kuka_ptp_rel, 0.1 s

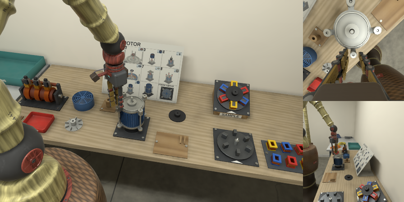R joints -7 -2 37 110 0 35 30, 459 53 984, 0 0 -100, -40 -92 0, 31. Torso joints 264. Base. Camera -72 -399 1614, 66 36 -66, 51 -86 4

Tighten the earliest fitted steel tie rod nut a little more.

PTP_REL {A1 -0.02, A2 0.06, A3 0.05, A4 -0.01, A5 -0.01, A6 -0.11, A7 0.03}
